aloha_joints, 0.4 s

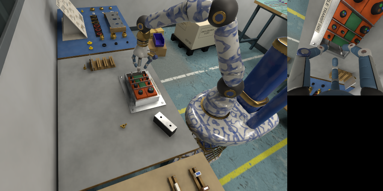R joints 40 24 -9 96 7 60 -52, 392 -331 122, 4 3 -100, 100 1 4, 44, tips 0 -30 147, 26 15 147, -26 15 147. Torso joints 529. Base. Camera 639 327 705, -26 -59 -77, -94 32 7
[0.691, 0.416, -0.152, 1.681, 0.123, 1.046, -0.901, 0.31, 0.000, -0.030, 0.147, 0.026, 0.015, 0.147, -0.026, 0.015, 0.147, 0.529, 0.000, 0.000, 0.000]

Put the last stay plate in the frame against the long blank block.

[0.693, 0.418, -0.152, 1.679, 0.124, 1.048, -0.903, 0.31, 0.000, -0.030, 0.147, 0.026, 0.015, 0.147, -0.026, 0.015, 0.147, 0.529, 0.000, -0.060, 0.002]
